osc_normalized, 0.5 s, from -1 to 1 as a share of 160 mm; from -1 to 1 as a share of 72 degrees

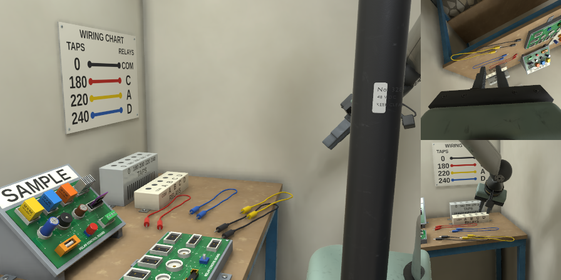R 370 194 183, -11 67 -74, -94 18 30, 22. Base. Camera -525 201 343, 94 30 -18, 30 -95 0

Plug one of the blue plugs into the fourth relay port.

[-0.091, 0.790, -0.278, 0.096, -0.114, 0.503, 0.60, 0.000, 0.000, 0.000]
